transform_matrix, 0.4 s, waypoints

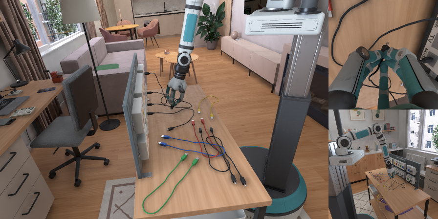R 489 337 895, 23 17 -96, 92 -35 16, 10, tips 0 -13 146, 11 -4 145, 7 10 145, -7 12 146, -12 -6 146. Base. Camera 21 1221 1410, 45 -75 -48, -88 -47 -9
matrix: 0.309 0.922 0.234 0.489 0.921 -0.351 0.166 0.337 0.235 0.164 -0.958 0.895; gripper: 0.010; thumb: 0.000 -0.013 0.146; index: 0.011 -0.004 0.145; middle: 0.007 0.010 0.145; ring: -0.007 0.012 0.146; little: -0.012 -0.006 0.146
base: 0.000 0.000 0.000

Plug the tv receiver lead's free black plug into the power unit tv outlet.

matrix: 0.493 0.798 0.347 0.492 0.791 -0.577 0.204 0.346 0.363 0.174 -0.915 0.898; gripper: 0.000; thumb: 0.000 -0.012 0.145; index: 0.010 -0.003 0.144; middle: 0.006 0.008 0.144; ring: -0.006 0.008 0.144; little: -0.009 -0.003 0.144
